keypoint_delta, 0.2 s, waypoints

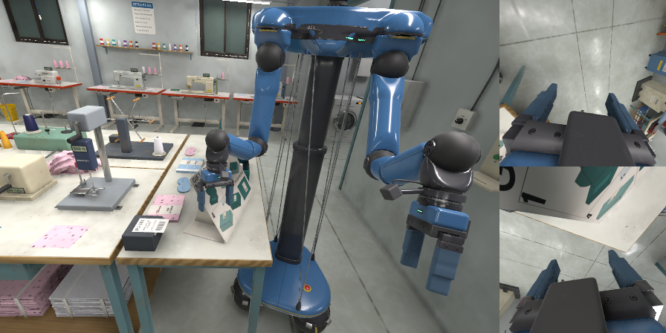R -86 476 658, 0 98 -18, 84 10 54, 94. L 342 336 294, -14 91 -40, -27 -42 -87, 94. Base. Camera 1487, 3 44 90, 100 -7 0

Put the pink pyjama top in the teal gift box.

R443493475492501511500500498 L500500500 B500500500
